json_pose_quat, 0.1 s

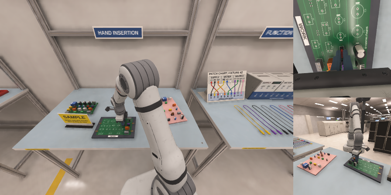R 509 156 43, 0 0 -100, 95 -30 0, 5. Base. Head -17 38. Camera 5 124 658, 75 -24 -61, -30 -95 0
{"arm": {"position": [0.509, 0.156, 0.043], "rotation": [0.001, 0.805, 0.593, 0.002], "gripper": 0.005}, "base": [0.000, 0.000, 0.000], "head": [-0.304, 0.660]}

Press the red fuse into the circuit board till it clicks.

{"arm": {"position": [0.509, 0.156, 0.034], "rotation": [0.001, 0.806, 0.593, 0.000], "gripper": 0.000}}
